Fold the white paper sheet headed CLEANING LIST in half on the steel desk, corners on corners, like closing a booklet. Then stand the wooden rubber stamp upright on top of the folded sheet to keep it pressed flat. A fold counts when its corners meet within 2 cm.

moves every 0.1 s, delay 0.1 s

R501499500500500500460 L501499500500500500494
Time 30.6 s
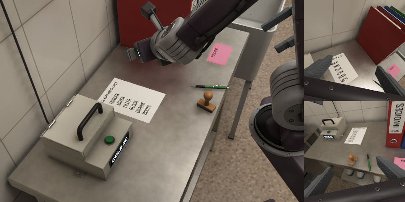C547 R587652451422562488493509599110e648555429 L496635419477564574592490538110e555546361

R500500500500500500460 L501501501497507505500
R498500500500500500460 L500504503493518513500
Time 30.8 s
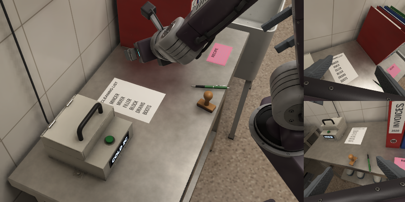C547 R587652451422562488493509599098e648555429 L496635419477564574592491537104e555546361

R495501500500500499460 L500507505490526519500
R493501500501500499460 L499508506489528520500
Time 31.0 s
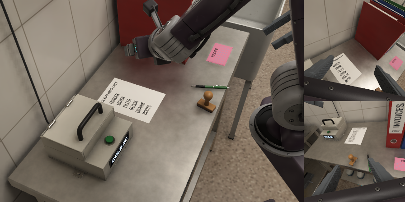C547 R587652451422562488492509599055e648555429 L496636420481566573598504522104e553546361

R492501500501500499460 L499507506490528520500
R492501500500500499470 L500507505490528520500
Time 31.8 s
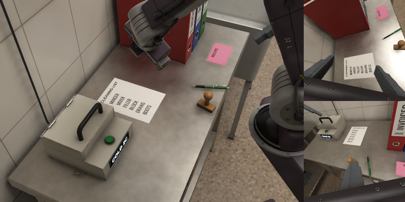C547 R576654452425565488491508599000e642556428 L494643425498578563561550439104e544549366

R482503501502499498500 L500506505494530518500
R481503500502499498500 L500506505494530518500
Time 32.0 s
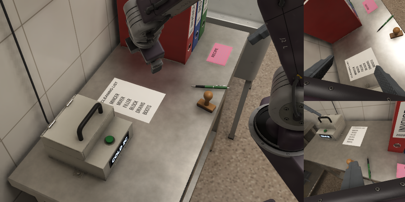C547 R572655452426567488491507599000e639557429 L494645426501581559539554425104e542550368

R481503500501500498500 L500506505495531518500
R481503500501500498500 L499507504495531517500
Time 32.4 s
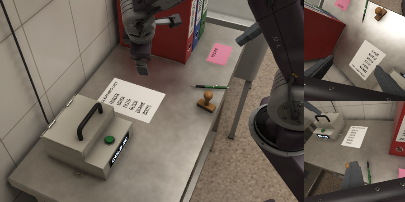C547 R563657452429569489490506599000e634559428 L493648428505586551487551415104e539552372

R482502501501500498500 L499506504496531516500
R482502501502500498500 L499506504496532515500
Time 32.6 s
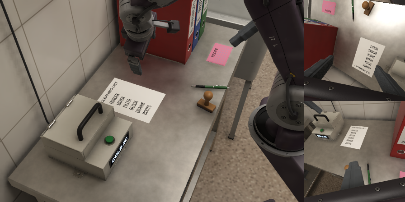C547 R559658453430571488489506599000e631560428 L493649429505588547462545419104e538553374

R481503500502499498500 L499506504496532515500
R481503500 L499506504495532515500
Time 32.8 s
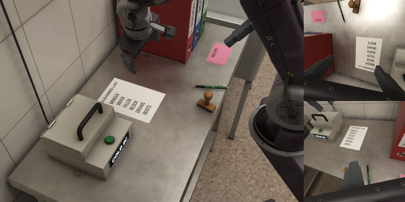C547 R556658453431572489489505599000e629561428 L492650430506590544444539427104e536555375

R481502501501500498500 L499506504496532515500
R482503501501500498500 L500506504496532515500
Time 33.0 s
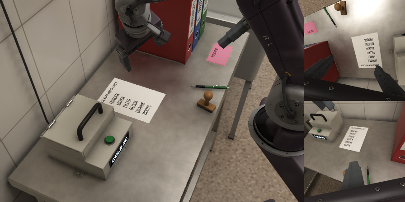C547 R550660453433573489488504599000e626563428 L492652431506592538421527446104e536556378

R481503500502499498500 L499506504496533514500
R481503500502499498500 L499505504496533513500
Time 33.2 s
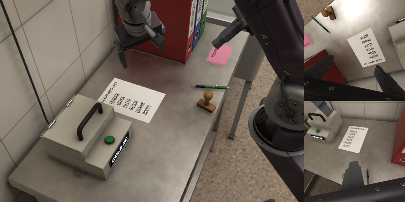C547 R546661453434575489488504599000e623564428 L491654432505594534407517466104e535557379

R481502501 L498506504496533513500
R481502501501500498500 L498506505496533513500
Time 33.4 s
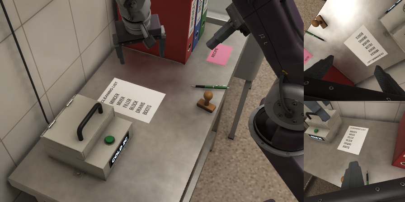C547 R542661454436576490487503599000e620566428 L491655433504595530401507490104e534558381

R481503501501500498500 L499506505495533513500
R481503501502499498500 L498505505495533513500
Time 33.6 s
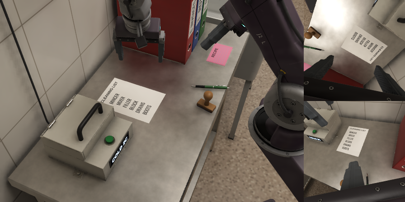C547 R537662454437577490487503599000e618568428 L490657434502596527401498514104e534559383

R482502500 L498505504495533512500
R483502500501499498500 L498505504495533512500
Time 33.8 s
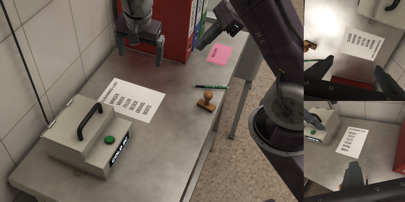C547 R533663454439578490486502599000e615571428 L489658435499597523408490538104e534560385

R484502500501500498500 L498506504495534511500
R485502500501500499500 L498506504495534511500
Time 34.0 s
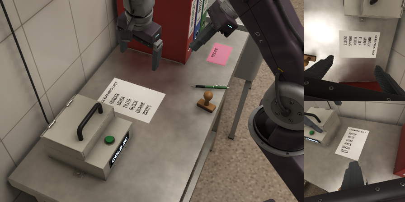C547 R529664454440579490486502599000e612573428 L488660436496598520422485560104e534561387

R486502500501500499500 L498505505494534511500
R488501501501499499500 L498505505494533511500
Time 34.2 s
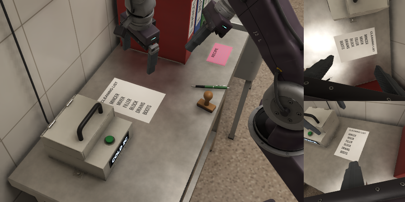C547 R526664454441580490486501599000e610576428 L488661437493598517441482579104e534562389

R489501500501499499500 L498505505494533511500
R491501500501500499500 L498505504493533511500
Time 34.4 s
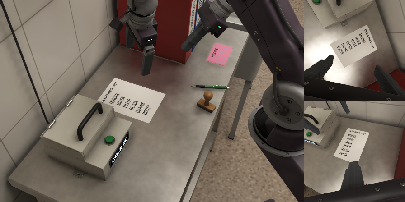C547 R523665455442581490485501599000e608578428 L487663439490598515463482591104e535562391

R493500500 L498505505493534510500
R494500500501500500500 L497505505493534510500
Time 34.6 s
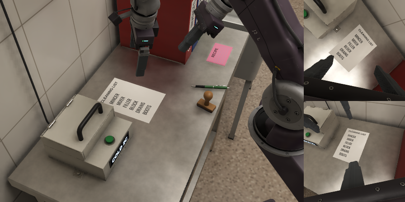C547 R521665455443581491485501599000e607580428 L486664440486598513488486598104e535563392

R495500499 L497505505492533510500
R497500499 L498505505492532510500
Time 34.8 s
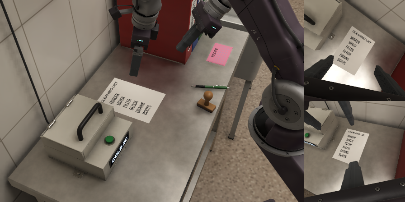C547 R519666455443582491485500599000e606582428 L485665441482598511514491599104e535564394

R499499500500500500500 L499503504494524507500
L500501502498511504500
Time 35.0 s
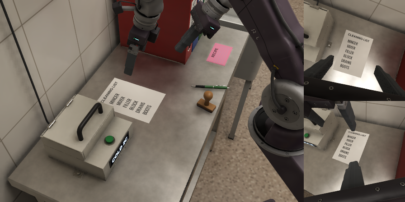C547 R518666455443582491485500599000e605582428 L485667442478597510536498593104e536565395

L501499500500503501500
hold
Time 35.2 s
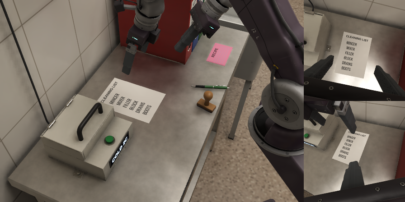C547 R518666455443582491485500599000e605583428 L484667443477597510542500591104e536565396

hold
hold
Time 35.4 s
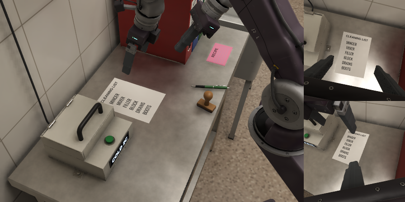C547 R518666455443582491485500599000e605583428 L484667442477597511542500591104e536565396

hold
R503499499 L502498499
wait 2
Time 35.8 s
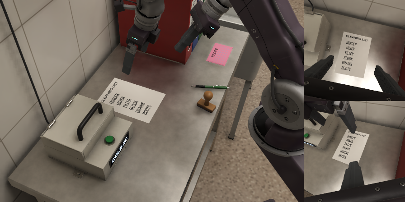C547 R519666455443582491485500599000e605583428 L484667442477597511542500591104e536565396

hold
hold
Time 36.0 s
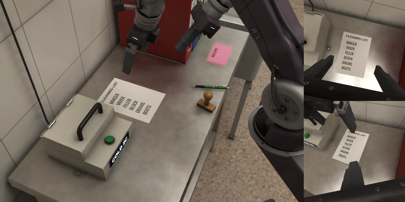C547 R519666455443582491485500599000e605582428 L485667442477597511542500591104e536565396

R502503499e500505500 L502503499e500505500
R502510499e500512500 L502510499e500512500
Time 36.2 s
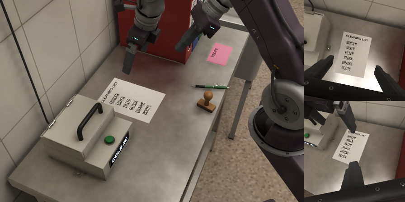C547 R519666455443582491485500599000e605582428 L485667442477597511542500591104e536565396

R501518499e499519500 L502517499e500519501
R501523499e499523501 L501523499e499523502
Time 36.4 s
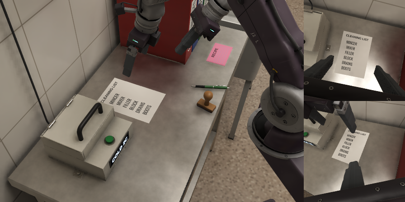C547 R519669455443582491485500599000e605585428 L485670442477597511542500591104e536567396

R501525499e499524501 L501526499e498524502
R501522500e499523500 L501523499e499523501
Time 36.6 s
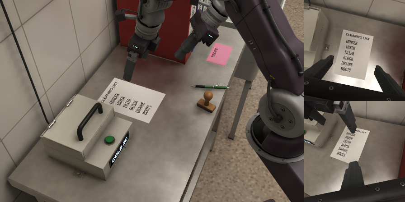C547 R519674455443582491485500599000e605589428 L485675442477597511542500591104e536571396

R502521500e499522500 L502521499e500522501
R502520499e500522500 L502519499e500522501
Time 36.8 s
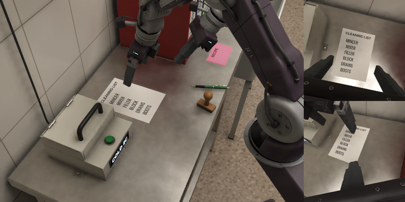C547 R519679455443582491485500599000e605594428 L485680442477597511542500591104e536576396

R502521499e499522500 L502520500e500522501
R501519499e500522500 L501519500e500522501
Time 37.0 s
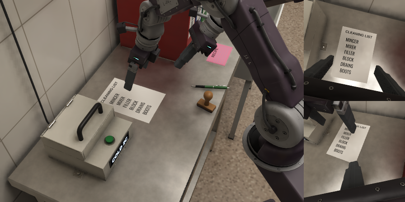C547 R519684455443582491485500599000e605599428 L485685442477597511542500591104e536581396

R501520499e500522500 L501520500e500522501
R501520500e500522500 L501519499e500522500
